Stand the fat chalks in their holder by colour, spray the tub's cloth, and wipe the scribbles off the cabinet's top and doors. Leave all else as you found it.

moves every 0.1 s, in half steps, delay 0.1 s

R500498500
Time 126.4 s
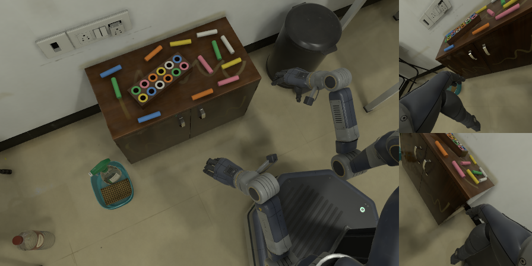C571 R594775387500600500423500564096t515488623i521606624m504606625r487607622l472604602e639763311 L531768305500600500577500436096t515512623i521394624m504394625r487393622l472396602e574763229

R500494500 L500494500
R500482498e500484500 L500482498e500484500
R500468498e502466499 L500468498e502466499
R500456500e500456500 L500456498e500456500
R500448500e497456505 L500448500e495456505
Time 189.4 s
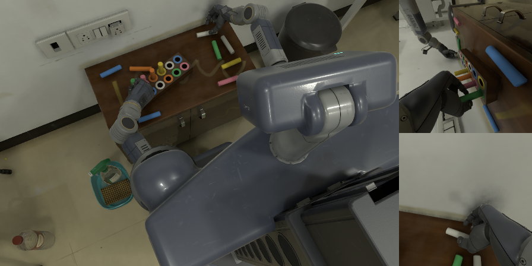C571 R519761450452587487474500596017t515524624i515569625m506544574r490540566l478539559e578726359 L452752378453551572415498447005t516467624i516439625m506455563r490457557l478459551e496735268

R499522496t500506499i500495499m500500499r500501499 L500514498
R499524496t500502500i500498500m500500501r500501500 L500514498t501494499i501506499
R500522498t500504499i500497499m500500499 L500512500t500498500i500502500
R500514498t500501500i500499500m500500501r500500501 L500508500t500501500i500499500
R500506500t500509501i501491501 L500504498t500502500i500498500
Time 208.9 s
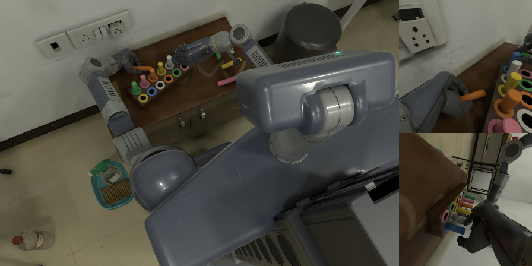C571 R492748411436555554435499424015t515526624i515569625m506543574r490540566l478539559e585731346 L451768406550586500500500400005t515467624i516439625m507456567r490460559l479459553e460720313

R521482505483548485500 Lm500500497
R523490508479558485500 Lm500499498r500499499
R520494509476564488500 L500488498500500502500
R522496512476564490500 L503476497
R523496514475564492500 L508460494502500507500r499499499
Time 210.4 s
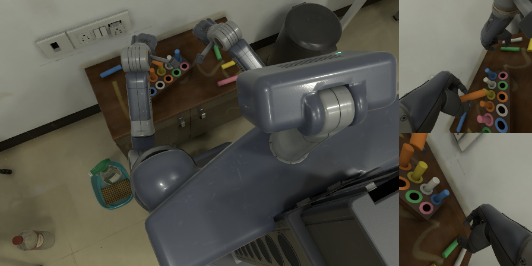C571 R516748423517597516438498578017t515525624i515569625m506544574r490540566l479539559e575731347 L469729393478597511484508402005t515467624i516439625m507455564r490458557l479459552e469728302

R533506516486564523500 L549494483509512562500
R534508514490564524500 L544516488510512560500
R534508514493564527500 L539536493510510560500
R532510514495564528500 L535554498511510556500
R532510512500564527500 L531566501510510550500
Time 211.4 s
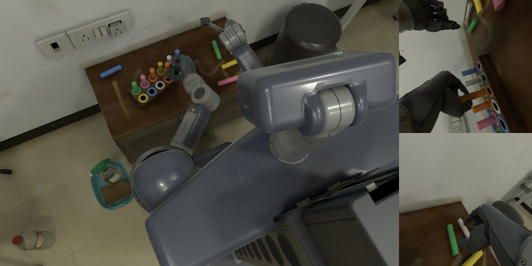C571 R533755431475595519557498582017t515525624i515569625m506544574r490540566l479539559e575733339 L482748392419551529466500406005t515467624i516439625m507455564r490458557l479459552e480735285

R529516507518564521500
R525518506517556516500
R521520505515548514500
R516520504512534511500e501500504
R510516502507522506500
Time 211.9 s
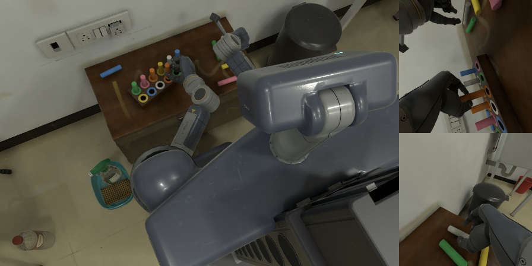C571 R538759433476588541586499551017t515525624i515569625m506544574r490540566l479539559e574734337 L481748392419551529466500406005t515467624i516439625m507455564r490458557l479459552e480735285

R504510501503510503500
hold
R500498498500500500500
R500498498
hold
L500502498
L500506498
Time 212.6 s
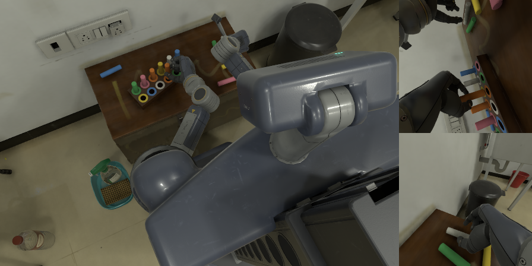C571 R539761433477587544588500547017t515525624i515569625m506544574r490540566l479539559e574734338 L481748392419551529466500406005t515467624i516439625m507455564r490458557l479459552e480735284

L500510498
L500510500
L500510500t502493498
L500510500
L500510498
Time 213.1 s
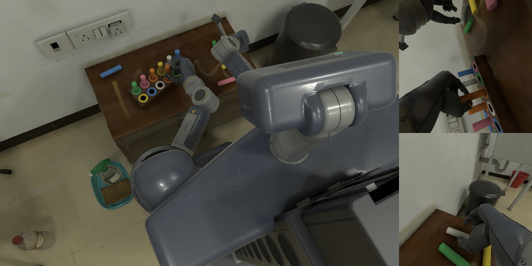C571 R539761433477587544588500547017t515525624i515569625m506544574r490540566l479539559e574734338 L481751392419551529466500406005t516467624i516439625m507455564r490458557l479459552e480735284

L500508498
hold
hold
hold
R500508500 L500506500
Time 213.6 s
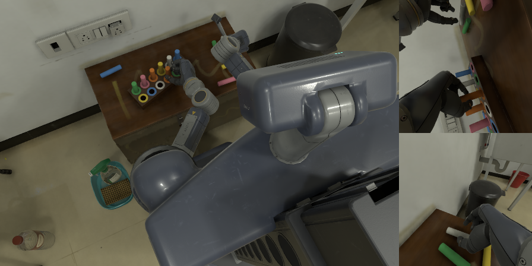C571 R539761433477587544588500547017t515525624i515569625m506544574r490540566l479539559e574734338 L481752392419551529466500406005t516467624i516439625m507455564r490458557l479459552e481735283

R500518500 L500512500
R500526500t500504499i500496499m500500499r500500499l500500499 L500514498
R498526500t500502500i500498500m500499500r499500500l501500500 L500512498t500495499i500505499
R500522498t500502500i500498500m500500499 L500512498t500498500i500502500
R500516498m500500501r500500501l500500501 L500508500t500501500i500499500
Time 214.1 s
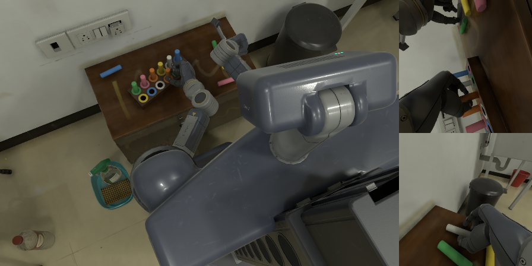C571 R539767434477587544588500547013t515527624i515567625m506543574r490540566l479539559e575734337 L481756392419551529466500406006t516468624i515438625m507455564r490458557l479459552e481735283

Rt499509501i500491501 L500504500t500502500i500498500
Rt500501500i500499500m500500501 Lt500503500i500497500
Rt501507498i501492498m500500497r500500498l500500498 L500500498t500504500i500497500
Rt500508498i501492498r500500497l501500497 Li500497500m500500502r500500502l500501502
Rt500508499m500500497r500500497 Lt500503500i500497500m500501505r500500504l501502503
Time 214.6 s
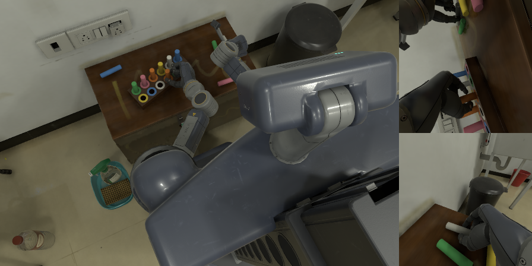C571 R539768434477587544588500547005t515532624i516561625m506543572r490540565l479539558e575734337 L481756392419551529466500406013t516472624i516434625m507455564r490458557l478459552e481735283

Rm500500497r500500497l501500497 Lt499502500m500502507r500501503l500502506
Ri501493498m500500497r500500497 Lm500502505r500501506
R500500500m500500497r500500497l500500498 Lm500501504
Rt501507498m500500497r500500497l500500498 L502492499r500501504l501500502
L505480497i499500500m500500502r500500502
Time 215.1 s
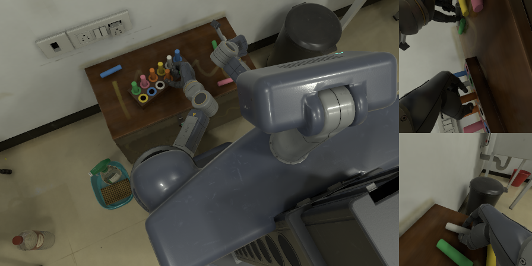C571 R539768434477587544588500547005t515532624i516561625m506544568r490540560l479539554e575734337 L482756392419551529466500406014t515474624i516432625m507458572r490460565l478461559e481735283

Ri501494498m500500497r500501498l500501498 L507468496500500498500m500499502r500500501
L503458497499498496500
L490452500501494488500t500501500
Rm500501499r499502499l500501500 L472448503502490476500e485496521
L451452506503484462500e480494524
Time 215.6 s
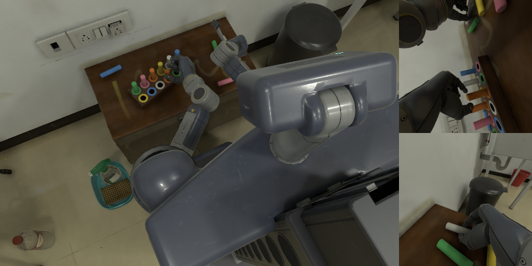C571 R539768434477587544588500547005t515533624i516561625m506544565r490541558l478541552e575734337 L480745392424559526470504405015t515475624i515432625m507457574r490460566l479461559e479735286

L436460511506478452500i500499500
R499490498 L425470512505476446500
R498478493498496500500 L419480513506474444500t500501500
R490462483493486496500 L415488512506474442500
R484452473488476491500 L415498512506474442500
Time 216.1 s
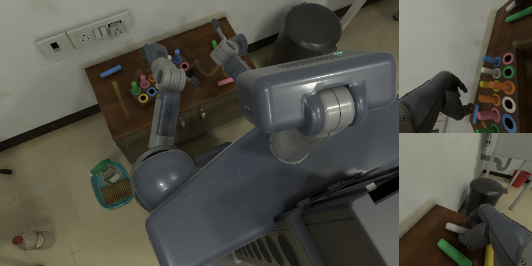C571 R538764432476588540586500551005t515533624i516561625m506545564r490542558l478541553e575734336 L461739395457589516498517402017t515475624i515431626m507457574r490460566l479461559e473733292

R473446460483464485500 L415506512506474442500
R463446450478452480500 L415516510506474442500
R456448446476446473500 L415524510506474442500
R452452445477442469500t501508498l500500499 L415532510508474442500
R449460446479440468500i500493498r500501499 L417544510508476444500
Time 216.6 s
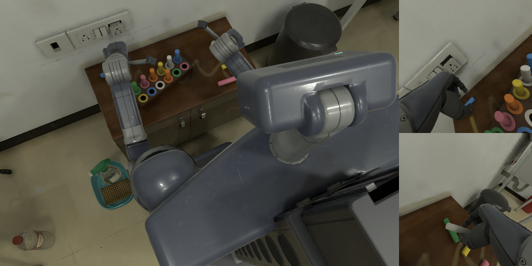C571 R528750418484598513555498583005t515533624i516561625m506545564r490542557l478541552e573733339 L439745398506598517532514406017t515476624i515431626m507457574r490460566l479461559e466729297

R447464448483442467500m500500499 L421552509505476446500
R444468451486442464500i501493498 L432552508505478454500
R442474451491442463500 L445550505505482462500
R444478453495442464500 L464544503504488474500
R441480455499442463500 L479532501501494486500
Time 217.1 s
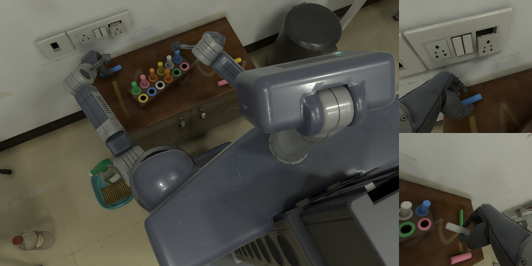C571 R514743404515599501502498600005t515533624i516561625m507545563r490543557l478541552e566730345 L423759400541588526551501414017t515476624i515431626m507457574r490460566l479461559e459725301

R441484456503442464500 L492516500
R441488456507442465500 L498502500500498500500
R441492456513442466500
R440494458516440467500e487490511
R440498460520440470500
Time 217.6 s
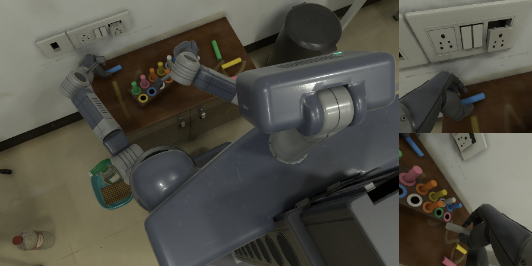C571 R498739393542587526449498586005t515533624i516561625m507545563r490543557l478541552e561727349 L422761400542587526552500415017t515476624i515431626m507457574r490460566l479461559e458725302

R441502465521442472500
R440508467525442473500
R440512469528442478500
R441520473529444482500
R446524478531448485500
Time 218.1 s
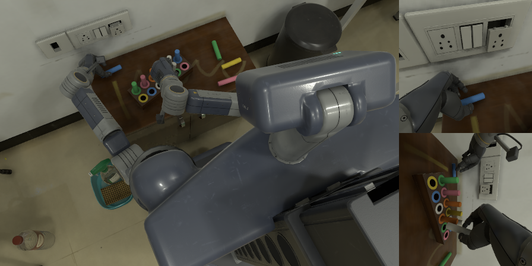C571 R481741386534565568411499546005t515533624i516561625m507545563r490543557l478541552e561727348 L422761400542587526552500415017t515476624i515431626m507457574r490460566l479461559e459725302

R456528485525456490500
R467528490518468494500
R483524496511480497500
R492516498506490499500
R498508500502496500500
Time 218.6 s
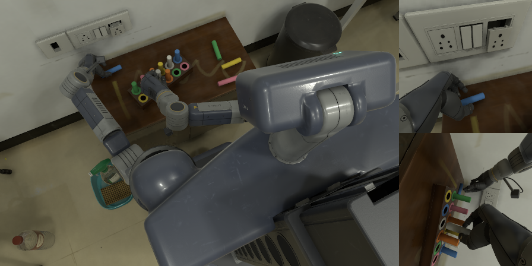C571 R472747384518551584402500521005t515533624i516561625m507545563r490543557l478541552e565729347 L422761400542587526552500415017t515476624i515431626m507457574r490460566l479461559e459725302

hold
hold
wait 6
R502500499
R504502499
R504506499
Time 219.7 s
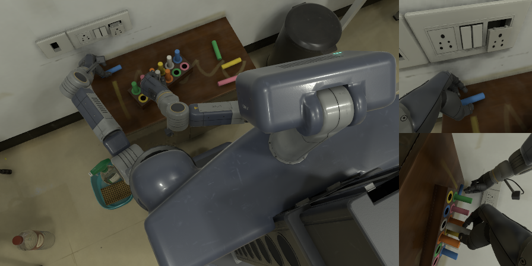C571 R472748384518551584402500520005t515533624i516561625m507545563r490543557l478541552e565729347 L422761400542587526552500415017t515476624i515431626m507457574r490460566l479461559e459725302

R502508500
R502510500
R502510499
R502510499
R500508500
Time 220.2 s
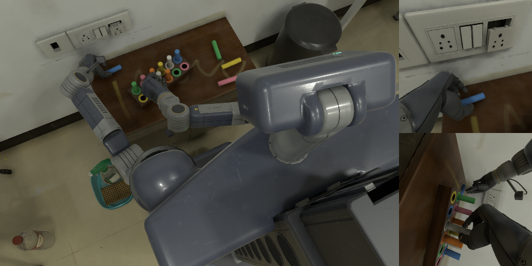C571 R472751384518551584402500521005t515533624i516561625m507545563r490543557l478541552e566729346 L422761400542587526552500415017t515476624i515431626m507457574r490460566l479461559e459725302

R500504500
hold
hold
R502506500 L502508500
R502512500 L504518501500502498500i500501500
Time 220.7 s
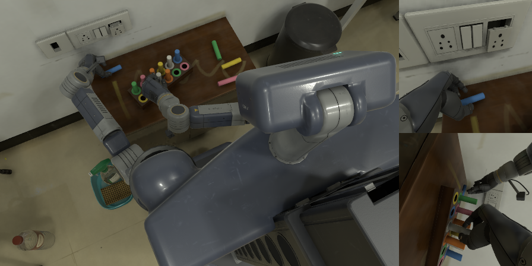C571 R472752384518551584402500520005t515533624i516561625m507545563r490543557l478541552e566729346 L422762401542587526552500415017t515476624i515431626m507457574r490460566l479461559e459725302

R502516499 L503524503t501496500i501505499m500500499
R500514498t501506498i501495498 L501526504t500498500i500502500m499500500
R500512498t500502500i500498500 L501522504t500497500i500504500
R500508500t500499500i500501500 L501514504i500502500
Rt500498500i500502500 L500506502t500491500i500505500
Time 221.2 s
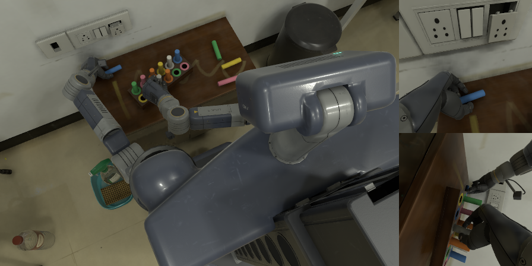C571 R472756384518551584402500521006t515532624i515562626m507545563r490543557l478541552e566730346 L422768401544586526552500414012t515473624i515434625m506457574r490460566l479461559e458724303

R502500499t500497500i500503500 Li500505500
R502500499t500496500i500504500 Lt500497500i500505500
Rt500495500i500504500m500500502r500500503l500500502 L502498499i500502499
Rm500499507r500498506l501498505 Lt500496499i501506498m500500499r500500499l500500499
Rm500498508r500499504 Lt501492498i501507498m501500497r500500497l501500497
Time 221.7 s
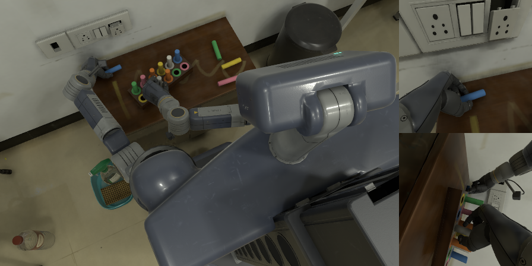C571 R472756384518551584402500520014t515526624i516567625m507544566r490542560l478540554e566730346 L422768402543586526552500414006t515468624i516439625m506457574r490460565l479461559e458724303

Ri499501500m500499507r500501503l500500503
Rr500500502l500500503 Lt501491497i501507498m500500497r500500497l501499497
R501490496r500500502l501499502 Lm500500497r500500497
R499478494m500501502l501499502 Lm500500497l500500498
R500466492498502501500r500499501 Lm500500497r500500497l500500498
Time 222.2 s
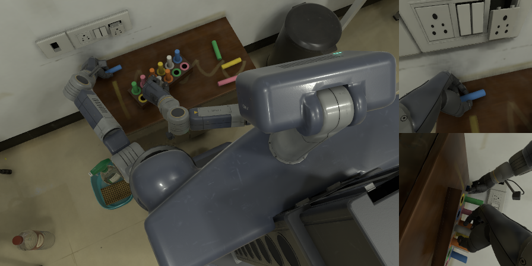C571 R472755384518551584402500521015t515526624i515569625m507543573r490542564l479539558e566730346 L422768402543586526552500414004t515467624i516439625m507457569r490460561l479460555e458724303

R503460495496508501500r500499501
R510458502491518504500r500499501 Lm500500497r500499497l500499498
R518460511486528507500r500499501
R525470523479542511500
R533478533474552514500r500500501 Lm500499498r500499499l500499499
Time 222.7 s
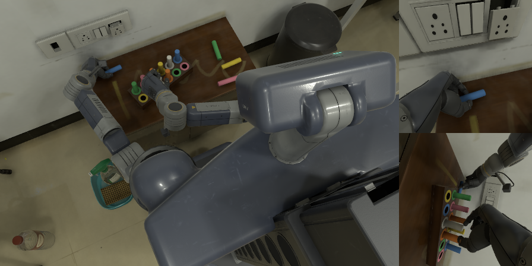C571 R475745384529559575407499536015t515526624i515569625m507544574r490540565l479539559e560727347 L422768402543586526552500414004t515467624i516439625m507456565r490459557l478460552e458724303

R538484538471558518500 L503488497
R541488541472560522500t500499500 L506476493501502502500
R545490544475560525500 L512458486502506509500
R545494542479560528500t500499500i500501500 L521440481502510515500
R545498542482560531500 L531426475505516522500
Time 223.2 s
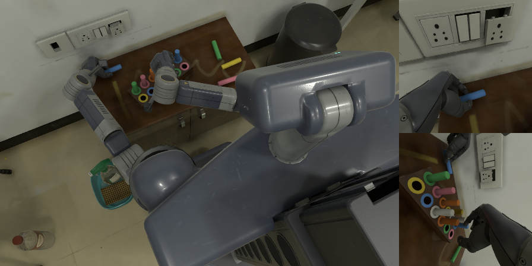C571 R487743394545582535440499580016t515525624i515569625m507544574r490540566l479539559e554723350 L424762400540588526549503413005t515467624i516439625m507455563r490458557l478459551e460726300

R548500541484558531500e503496513 L539416468507522529500
R550500541488558532500 L548414464510528535500
R550502539494560533500 L552416463510532542500
R549506537498560534500 L557424463511536548500
R551508537502560535500 L559432461512538550500
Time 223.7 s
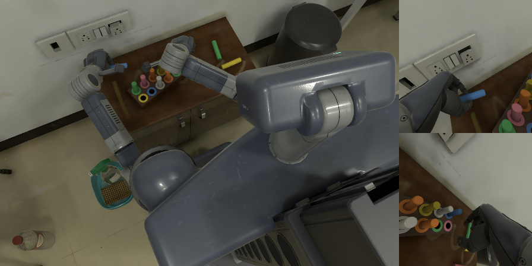C571 R499744403527596503493499600017t515525624i515570625m507544574r490540566l479539559e556724351 L435740391516595526523522405005t515467624i516439625m507455563r490458557l478459551e467731291

R551510535504560534500 L561444463512540552500
R549512535508560533500 L558454467512540552500
R550516533513558532500 L555468470512540552500
R550518533517558531500 L552482472512538552500
R548518530521560530500 L551494476514538553500
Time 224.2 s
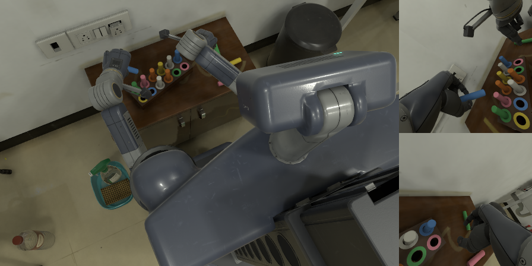C571 R511748413496600504548499588017t515525624i515570625m507544574r490540566l479539559e562728347 L449728382480590538474532409005t515467624i516439625m507455563r490458557l478459551e477735282

R546520530524560529500 L551506478514540553500
R544524529527560525500 L546522480512540552500
R545528528528560521500 L543538484512538552500
R539530524527554517500 L540552489512538550500
R532532520524546512500 L537562493511536548500
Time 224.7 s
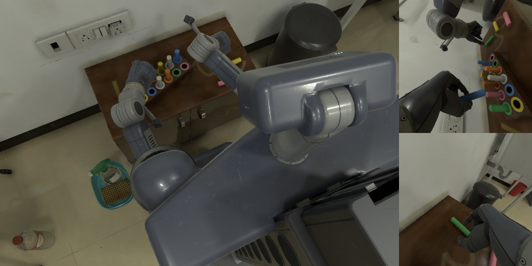C571 R523755423482592534588499548017t515525624i515570625m507544574r490540566l479539559e565730343 L461733378458568559431518430005t515467624i516439625m507455563r490458557l478459551e494735269

R523530516518534509500 L528564497509528539500
R516524510513522505500 L519560498507522529500
R507512504505510503500 L511544499504514517500
R502502500 L504526499502506509500
R500498500500500500500 L500512498
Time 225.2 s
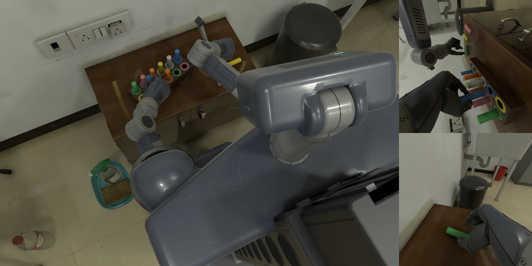C571 R527761426486587548596500527017t515525624i515570625m507544574r490540566l479539559e565730342 L466747378455552572415500447005t515467624i516439625m507455563r490458557l478459551e502734263

hold
hold
hold
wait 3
R499498498
hold
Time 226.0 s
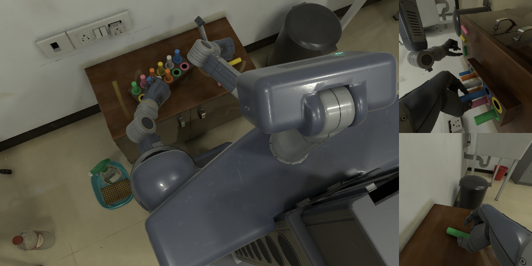C571 R527761426486587548596500527017t515525624i515570625m507544574r490540566l479539559e564730342 L466748378455552573415500447005t515467624i516439625m507455563r490458557l478459551e502733263

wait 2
L502500500
L500504500
L500508500
L500510500
L502510499
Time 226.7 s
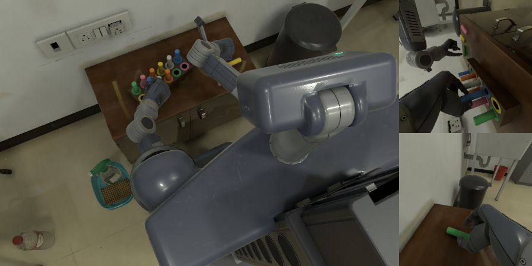C571 R527761426486587548596500527017t515525624i515570625m507544574r490540566l479539559e564730342 L466749378454552573415500447005t515467624i516439625m507455563r490458557l478459551e502733263

L502510499
L500508498e507500504
L500508500
L500506500
hold
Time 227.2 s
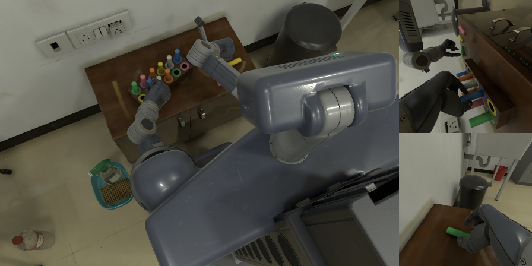C571 R527761426486587548596500527017t515525624i515570625m507544574r490540566l479539559e564730342 L466752378455552573415500447005t515467624i516439625m507455563r490458557l478459551e503733263

hold
R502508500 L500506498
R502518500t500502500i500498500 L500512498
R502526500t500501500i500499500 L500514498
R500528500t500501500i500499500 L500514500t501495499i501506499r500499500
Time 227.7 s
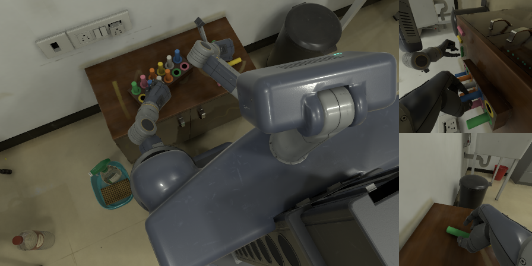C571 R527764427486587548596500527015t515526624i515569625m507544574r490540566l479539559e565731342 L466754378455552573415500447005t515467624i516439625m507455563r490458557l478459551e504733263

R500524500i500499500 L500512500t500498500i500502500
R500514498t500504500i500495500 L500508498t500501500i500499500r500501500
R500506498t500508500i501491500 L500504498t500502500i500498500r500501500
Rt500505499i500495499m500500499r500500499 Lt500503500i500497500
R500500500t500502500i500497500m499500500r500499500 Lt500504500i500496500
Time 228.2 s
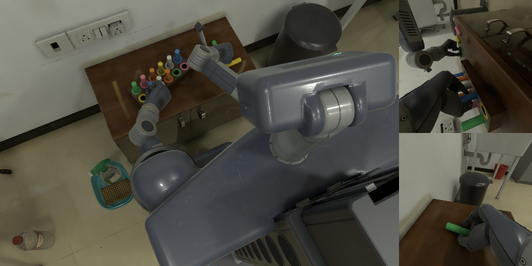C571 R527768427486587548596500527007t515531624i516562626m507544574r490540566l479539559e565731342 L466756378455552573415500447008t515469624i516437626m507455563r490459557l478459551e504733263

Rt500501499i500497499 Lt500504500i500496500m500500502r500502503l500501501
Rt500506499i501493499m500500498r500500499l500500499 Lt500503500m500500506r500501506l501502506
Ri501493498m500500497r500500497l501500497 Lt500502500i499498500
Rt500504499i500496499m500500497 L500500500m500500506r500501503l500501503
Rm500500497r500500497l500500498 Lt500501500m500500502r500500502l500500502
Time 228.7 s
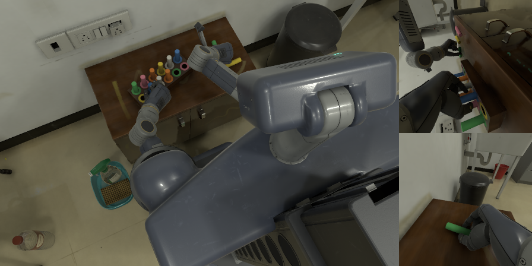C571 R527768427486587548596500527006t515531624i516560625m506544572r490540564l479539557e565731342 L466756378455552573415500447015t515474624i515432626m507456569r490460563l479461557e504733263

Rm500500497r500501498l500501498 L503490497m499500502r500500502
Rr500501498 L504478493m499500502l500500502
L506466491498498500500r500500502
L509456488497496497500m500500502
L516442485491490494500m500500502
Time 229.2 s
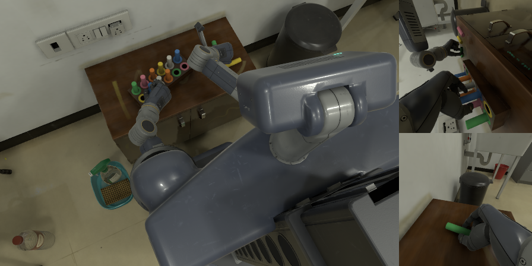C571 R527768427486587548596500527006t515531624i515560625m506544569r490540561l479540555e565731342 L467751376454553572416500446016t515474624i515431626m506456572r490460565l478461559e505733262

L520432484484482488500
L525430483476474480500m500500501e474508520
L529432482470466472500t500501500
R500490498500498500500 L528440480469458468500
R499480498498496500500 L528448478470456464500t500501500
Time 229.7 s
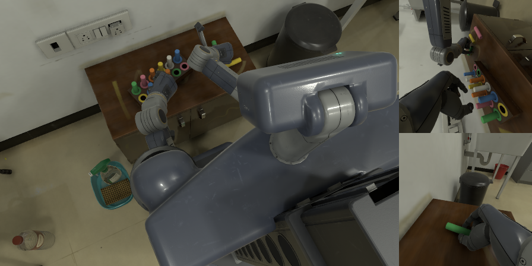C571 R527768427486587548596500527006t515531624i515560625m506544569r490540561l479540555e565731342 L473734371452573548430501429016t515475624i515431626m506456574r490460566l478461559e493735269

R497472497497488497500 L529458476471454460500
R493466496493476496500 L529468476474454456500
R489464493485462492500 L529478476479456453500
R486464490482450489500 L529486476481456452500
R482468489481442485500 L527496474483456453500
